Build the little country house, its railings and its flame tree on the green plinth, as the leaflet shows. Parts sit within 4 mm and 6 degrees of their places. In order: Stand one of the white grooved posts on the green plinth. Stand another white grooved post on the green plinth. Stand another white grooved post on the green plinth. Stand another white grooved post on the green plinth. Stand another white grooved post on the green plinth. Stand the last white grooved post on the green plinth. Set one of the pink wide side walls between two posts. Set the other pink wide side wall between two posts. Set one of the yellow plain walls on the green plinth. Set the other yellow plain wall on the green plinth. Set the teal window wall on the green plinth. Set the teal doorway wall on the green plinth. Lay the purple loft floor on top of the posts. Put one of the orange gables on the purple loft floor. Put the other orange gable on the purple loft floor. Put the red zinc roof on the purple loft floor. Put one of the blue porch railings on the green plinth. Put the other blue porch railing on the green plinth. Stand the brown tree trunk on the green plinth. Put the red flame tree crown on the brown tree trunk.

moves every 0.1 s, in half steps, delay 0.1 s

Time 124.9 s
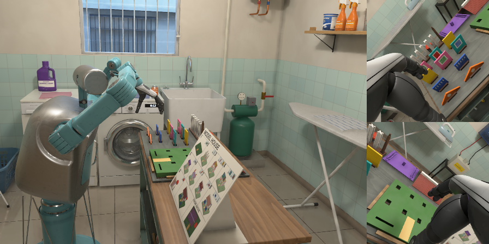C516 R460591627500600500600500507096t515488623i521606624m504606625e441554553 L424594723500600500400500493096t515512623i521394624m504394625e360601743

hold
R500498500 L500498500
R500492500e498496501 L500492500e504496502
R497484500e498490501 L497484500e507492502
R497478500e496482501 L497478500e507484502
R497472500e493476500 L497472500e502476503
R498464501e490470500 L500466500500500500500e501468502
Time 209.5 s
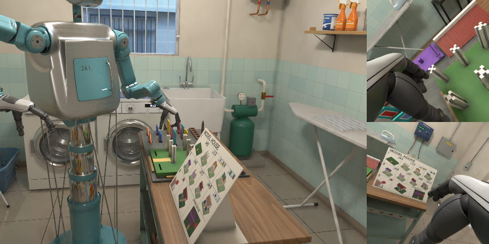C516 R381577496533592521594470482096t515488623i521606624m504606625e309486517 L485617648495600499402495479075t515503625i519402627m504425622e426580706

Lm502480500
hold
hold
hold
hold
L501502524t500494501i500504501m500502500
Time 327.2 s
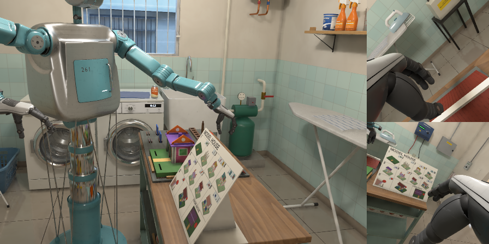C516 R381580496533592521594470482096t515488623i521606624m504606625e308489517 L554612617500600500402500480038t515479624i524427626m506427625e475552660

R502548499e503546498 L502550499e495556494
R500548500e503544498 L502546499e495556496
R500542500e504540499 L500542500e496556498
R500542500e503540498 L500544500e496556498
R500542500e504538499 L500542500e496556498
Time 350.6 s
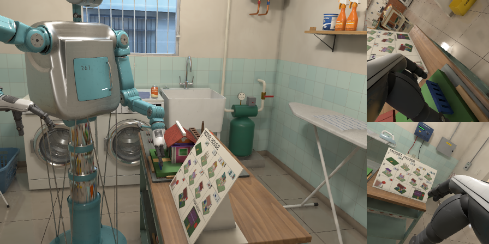C516 R381576496534592521594470482096t515488623i521606624m504606625e307487518 L477638592513599503480500598060t515504625i515402625m506456574e428584674

L495462544e498500544
L492472570e489500566
L489480590e485496584
L487488600e479490593
L485494604e476482595
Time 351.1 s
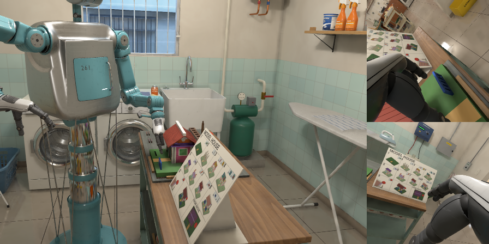C516 R381576496534592521594470482096t515488623i521606624m504606625e307487518 L475629606514599503480500598061t515505625i515402625m506456574e428583689

L483498602
L482502603
L482504603
L482504603
L483506602
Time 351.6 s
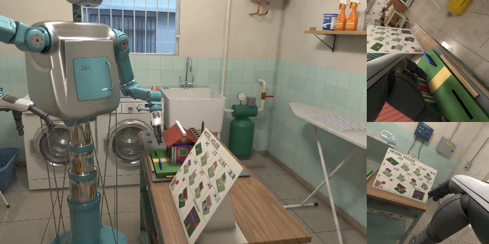C516 R381576496534592521594470482096t515488623i521606624m504606625e307487518 L470628634513599503480500598061t515505625i515402625m506456574e420575716

L485508604e475436581
L487508604e479430575
L490506604e490424570
L493508605e500418564
L497510604e513414558
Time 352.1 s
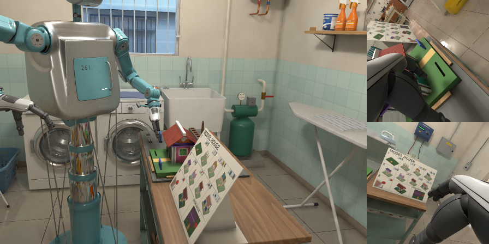C516 R381576496534592521594470482096t515488623i521606624m504606625e307487518 L466630662513599503480500598061t515505625i515402625m506456574e415557737

L502510603e528412549
L506510602e533418538
L512512600e505450521
L516514593e472490506
L513516575e460514497
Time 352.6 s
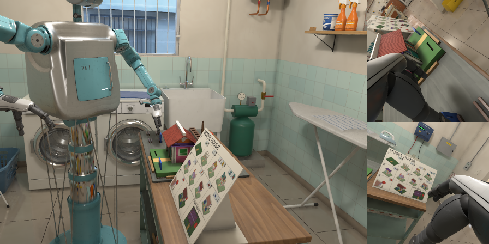C516 R382576496534592521594470482096t515488623i521606624m504606625e307487518 L467632690513599503480500598061t515505625i515402625m506456574e420537749

L507522547e477522492
L507522522e491520492
L503514508e499510496
Le502502499
hold
